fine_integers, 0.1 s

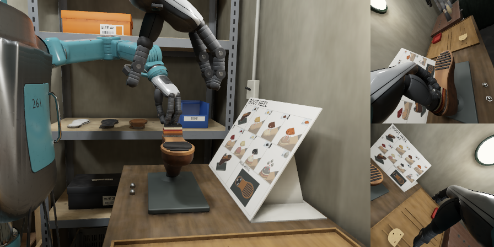R 387 -311 318, 0 0 -100, 100 0 0, 96, tips 15 -12 123, 21 106 124, 4 106 125. L 450 101 200, 0 1 -100, -56 83 1, 6, tips 18 -34 123, 24 -53 124, 6 -58 125. Base. Camera 308 -702 314, 24 96 -15, 97 -24 2
38684,-31063,31778,-22214,-22212,-9,9600,1503,-1200,12308,2122,10562,12426,404,10632,12533,44963,10063,19953,9231,-30027,-180,610,1830,-3442,12325,2385,-5295,12426,642,-5810,12453,0,0,0

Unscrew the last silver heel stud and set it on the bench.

38760,-30995,31785,-22214,-22217,3,9600,1500,-1198,12309,2123,10560,12426,403,10630,12534,45253,10266,19855,14698,-27774,14,0,1738,-4104,12122,2324,-5246,12387,586,-5136,12206,6,10,2
